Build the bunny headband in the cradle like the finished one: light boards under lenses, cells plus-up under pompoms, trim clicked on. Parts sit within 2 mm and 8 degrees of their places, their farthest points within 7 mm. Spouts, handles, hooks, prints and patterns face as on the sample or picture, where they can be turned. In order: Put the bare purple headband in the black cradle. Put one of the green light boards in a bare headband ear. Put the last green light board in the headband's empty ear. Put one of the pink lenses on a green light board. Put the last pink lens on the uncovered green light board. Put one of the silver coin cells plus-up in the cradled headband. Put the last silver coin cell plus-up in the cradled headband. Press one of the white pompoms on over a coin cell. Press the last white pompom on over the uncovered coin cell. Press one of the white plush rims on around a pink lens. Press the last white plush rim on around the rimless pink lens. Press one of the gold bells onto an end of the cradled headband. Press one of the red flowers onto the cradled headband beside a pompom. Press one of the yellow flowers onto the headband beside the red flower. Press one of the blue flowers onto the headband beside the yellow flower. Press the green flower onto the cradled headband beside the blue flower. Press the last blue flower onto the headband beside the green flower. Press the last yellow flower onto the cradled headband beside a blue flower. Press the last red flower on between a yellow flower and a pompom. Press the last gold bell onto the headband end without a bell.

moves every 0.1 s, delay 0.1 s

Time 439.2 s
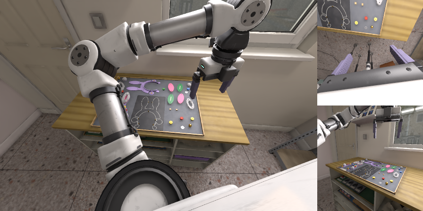C549 R543572322500600500597500525110e456541318

hold
B502501495
B508504483
B515507466
B522510450
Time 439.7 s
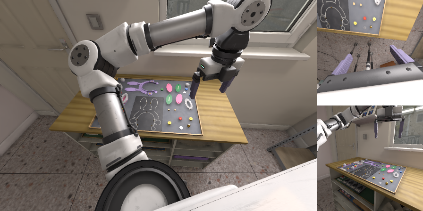C549 R543572322500600501597500525110e455541318

B528512439
B531514434
B530514434
B527513438
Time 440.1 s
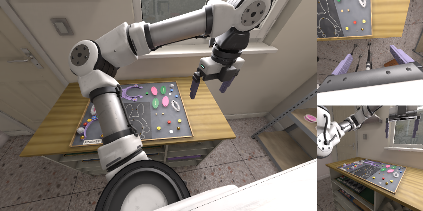C549 R543572322500600500597500525110e454541316

B523510448
B517507463
B509504481
hold
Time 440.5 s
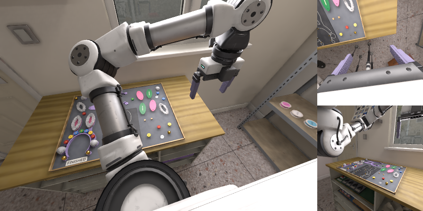C549 R543573322500600500597500525110e456541317

hold
hold
hold
hold
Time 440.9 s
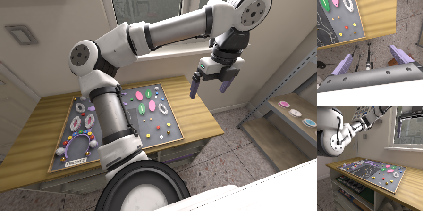C549 R543572322500600500597500525110e456541318

hold
R493503503500494500460
R484508507500486500460
R471514512500476500460
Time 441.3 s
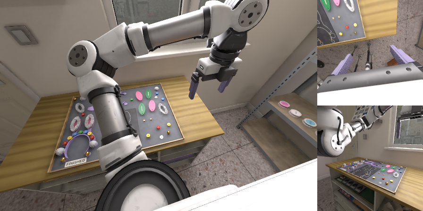C549 R540574323500600500594500534110e453541317

R462518515500468500500
R457521518500463500500
R456521518500462500460
R456521518500462500460
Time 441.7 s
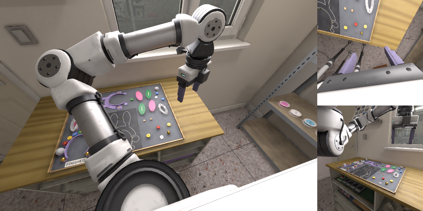C549 R523582330500600500566500575070e438543307

R456521518500463500460
R456521519500463500460
R457521519500463500460
R457521518500462501471
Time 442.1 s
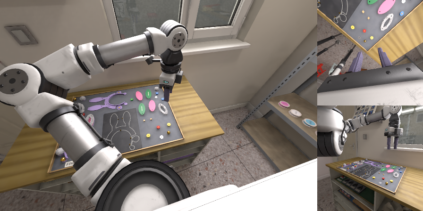C549 R507590337500600500525500597038e428545298

R456521518500462501500
R456521518501463500500e482514481
R456521518501463500500e483518484
R457522518500463500500
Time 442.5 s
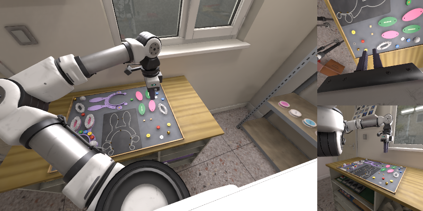C549 R487600346500600500465500594016e418550287

R457522519500462500500
R457521519500462501500
R456521518500463501500
R457521518500463500500
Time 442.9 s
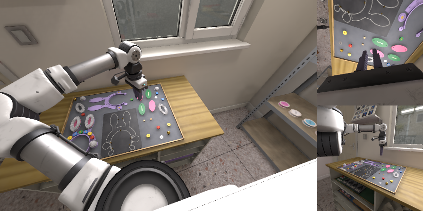C549 R471608353499600500425500566016e416552282

R457522518500463500500
R456522519500462501500
R457522518500462501500
R457521518501463501500
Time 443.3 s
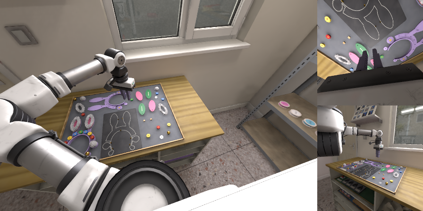C549 R453617361500600499402500518016e414554280

R457521518501463501500
R457522518500463500500
R457522518500462500500
R457522519500462501500
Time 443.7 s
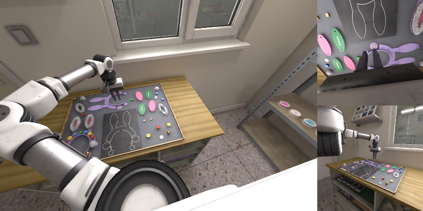C549 R435625369500600500406500465016e413558281

R458521518500464501500
R465518515500471501500
R475513511501478501500
R488507506501488501500
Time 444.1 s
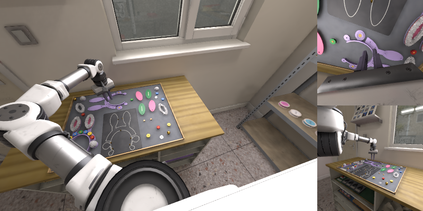C549 R418634376499600500435499424016e414564287

R496501502
hold
hold
R498508503
R495515505
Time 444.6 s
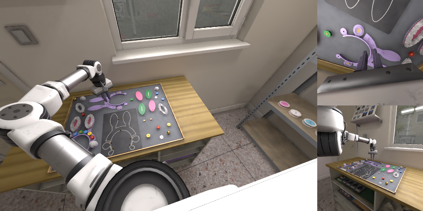C549 R417634377499600500438500421016e415564287

R493520507500500499500
R493519506
R496518504
R499518502
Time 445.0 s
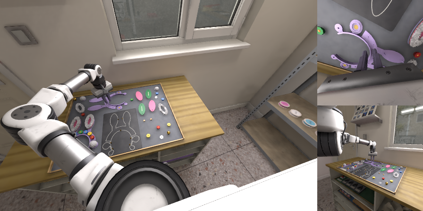C549 R414642380500600500438500421016e415570290

R500514500
R500510499
R500505500
R500503500
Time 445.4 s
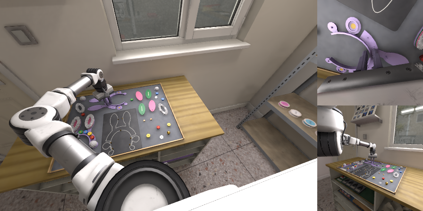C549 R414647380500600500438500421016e415572291

hold
hold
hold
R500500500500500500484
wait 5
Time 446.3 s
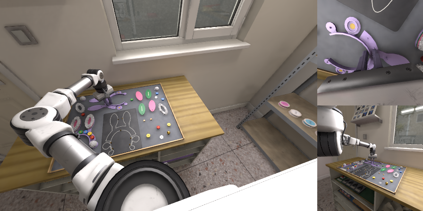C549 R414648380500600501438500421016e415572291

hold
hold
R500495500
R500486500
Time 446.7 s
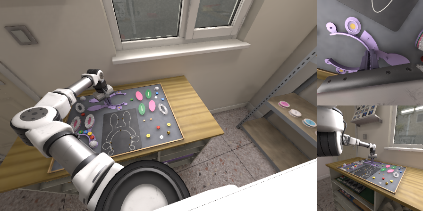C549 R414648380500600501438500422004e415572291

R502474497501503500500
R504463491501509500500
R508465479500517500500
R514480466500527500500
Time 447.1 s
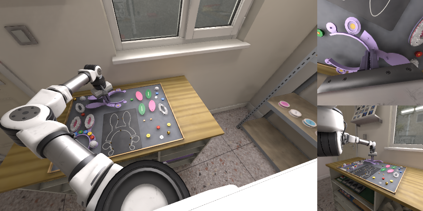C549 R415638378500600501434501425004e414567288

R518495458500534500500
R519499456500537500500
R519499455500538499500
R520499455500538499500
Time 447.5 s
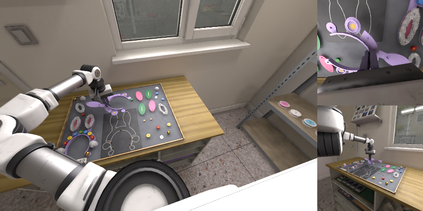C549 R421633362499600501408500461004e409561273

R520500455500537500500e492501461
R520499456500537500500
R520502455500537500500
R519505455500537500500
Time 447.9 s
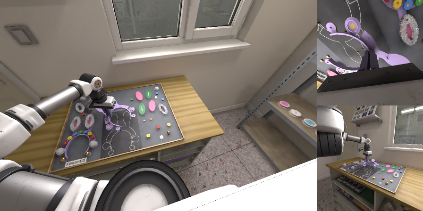C549 R429633343499600502401499514004e406561256

R517508460500533500500
R514509469500526500500
R509508481500517500500
R504504491
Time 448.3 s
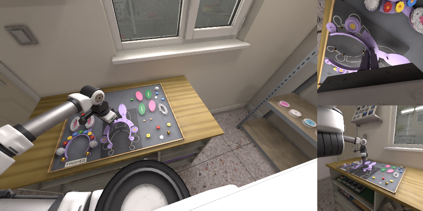C549 R436636327499600502418499557004e405561242

hold
R500500500
hold
R500501500
R500503500499500500500
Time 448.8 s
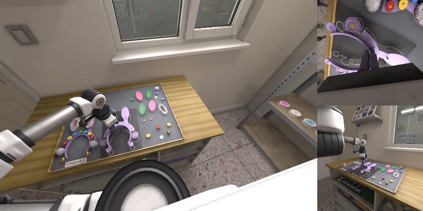C549 R437637325500600501422499562004e405562241

R500505500
R499506500
R500506500
R500506500
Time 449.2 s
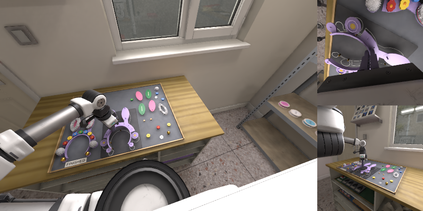C549 R437639324500600500422500562004e405563241

R500506500
R500506500
R500506499
R500506499500501500500
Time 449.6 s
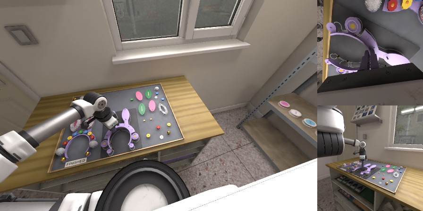C549 R437642324500600500422499562004e404564242

R500506500
R500506501
R500506500
R500505500
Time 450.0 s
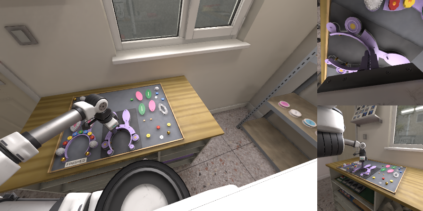C549 R437645324500600500422500563004e404566242

R500505500
R500506500
R500506500
R500505500
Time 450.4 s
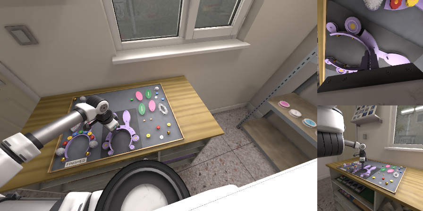C549 R437647324500600500422499563004e404567243

hold
R500500500
hold
hold
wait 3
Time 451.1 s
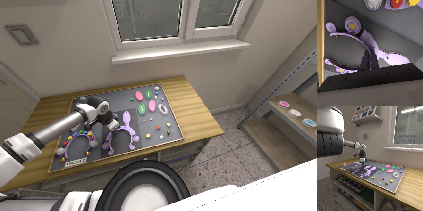C549 R437648324500600500422499563004e404567243

R500500500500500500512
hold
R500500499
hold
R500499500
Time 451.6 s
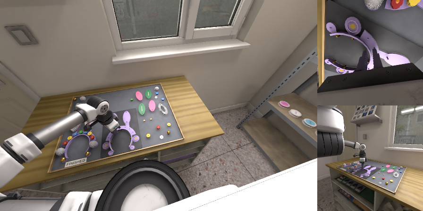C549 R437648324499600500422499563016e404567243

R500491500
R500482500
R500484500
R500492500
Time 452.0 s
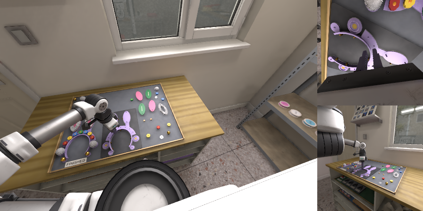C549 R437643324499600500422499563016e404565242

hold
hold
R501492502500501500538
R503484507500505500500
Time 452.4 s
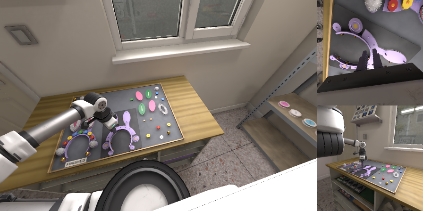C549 R437642324500600500422500563016e404564242

R510484521500517500500
R518490535500530500500
R523496544499537500500
R524499545499538500500
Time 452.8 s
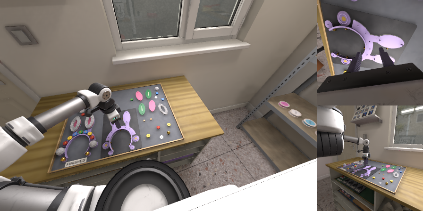C549 R442636334500600500444500583054e405562250

R524500545500538500500
R523501545501538500500
R523501545501539500500
R523501545500539500500
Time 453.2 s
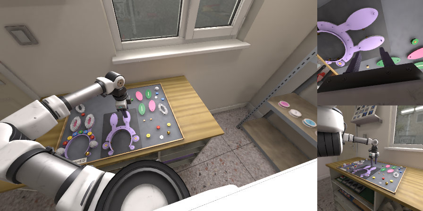C549 R452636353500600500496500600054e408565272

R524501545500538500500
R523501545500538500500
R523500545500538500500
R523500545501539500500
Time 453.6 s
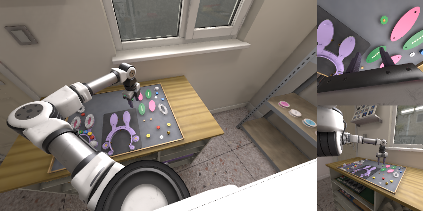C549 R462636372500600499549501587054e416569292

R524501545501539500500
R523502545500538500500
R523504545500538500500
R522508543500537499500
